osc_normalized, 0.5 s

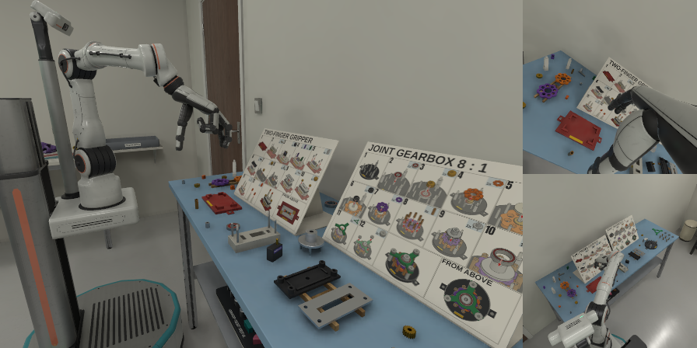R 405 -327 238, -1 0 -100, 100 -6 -1, 130, tips 21 -10 176, 34 139 178, 9 143 178, -14 57 94, -30 55 85. Base. Camera 160 -1260 387, 43 86 -26, 89 -45 -1

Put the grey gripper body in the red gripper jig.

[0.084, -0.602, -0.085, -0.066, 0.080, -0.752, -0.25, 0.002, 0.122, 0.002, -0.001, -0.115, 0.001, 0.000, -0.118, 0.000, 0.000, 0.000, 0.000, 0.000, 0.000, 0.000, 0.000, 0.000, 0.000]
